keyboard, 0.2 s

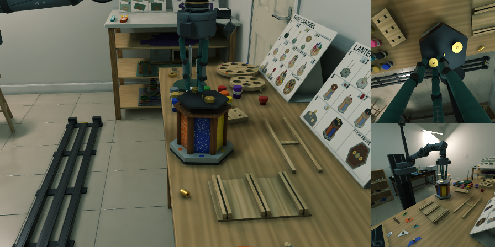R 30 347 974, 1 100 -1, 59 -1 -81, 32. Base. Camera 1360, 0 43 90, 100 0 0

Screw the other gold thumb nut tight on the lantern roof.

> d1 q24 z8
